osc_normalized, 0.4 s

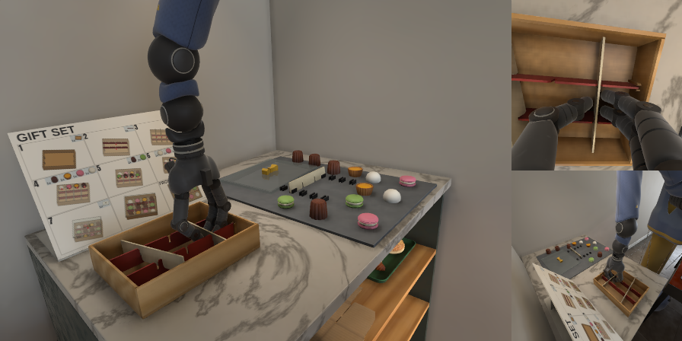R 307 -739 893, -5 -3 -100, -81 -58 6, 12, tips 0 -18 176, 15 16 178, -15 17 178. Base. Camera 308 -107 1225, -18 -94 -30, -98 21 -6

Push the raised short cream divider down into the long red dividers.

[-0.004, 0.001, 0.045, 0.000, 0.000, 0.000, 0.79, 0.000, 0.000, 0.000, 0.000, 0.000, 0.000, 0.000, -0.006, 0.000, 0.000, 0.000, 0.000]
